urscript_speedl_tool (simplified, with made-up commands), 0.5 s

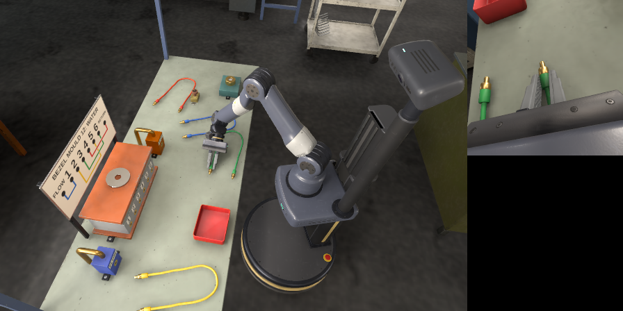R -60 1110 792, -16 60 -78, -98 -1 20, 15. Base. Camera 1975, 3 79 61, 100 -4 0

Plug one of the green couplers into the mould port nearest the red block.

speedl(in_tool([0.112, 0.009, -0.090, -0.12, -0.05, -0.09]), a=5)
rq_move(254)
set_base([0.000, 0.000, 0.000])
